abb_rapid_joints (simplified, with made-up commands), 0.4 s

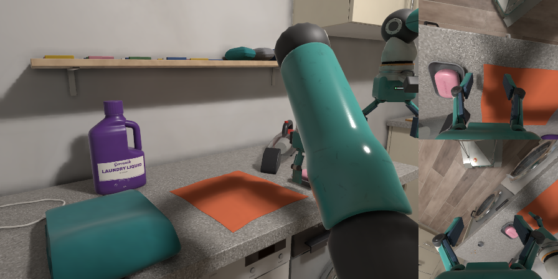R joints -43 37 72 -15 85 46, 434 65 212, 0 0 -100, 0 100 0, 96. L joints -3 34 84 -23 64 64, 547 226 66, 0 0 -100, -77 64 0, 61. Torso joints 542. Camera -257 321 356, 95 22 -22, 22 -98 -2
T_ROB_R: MoveAbsJ [-42.9,36.8,72.4,-14.6,85.0,45.9], v10, fine, tool0;
T_ROB_R: g_MoveTo 96.0;
T_ROB_L: MoveAbsJ [-2.9,34.5,84.4,-22.5,63.7,63.7], v10, fine, tool0;
T_ROB_L: g_MoveTo 61.2;
Set_torso [542.0];

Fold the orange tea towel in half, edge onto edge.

T_ROB_L: MoveAbsJ [-2.7,35.0,84.5,-22.7,63.2,63.9], v20, fine, tool0;
